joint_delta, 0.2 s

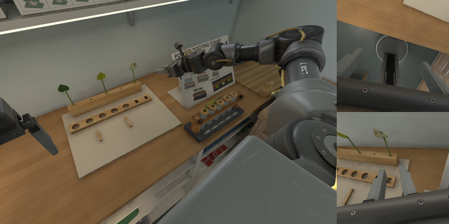R joints 101 72 -122 97 -7 -7 -86, 662 -470 1090, 84 25 -48, 29 -96 0, 26. L joints 145 11 -113 121 -51 41 -157, 380 75 1243, 0 0 -100, 0 -100 0, 110. Torso joints 814. Base. Head -40 46. Camera 112 -52 1511, 53 -45 -72, -64 -77 0

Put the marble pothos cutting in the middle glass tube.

R451409516412529505523500 L500500500499500500499500 B500500500
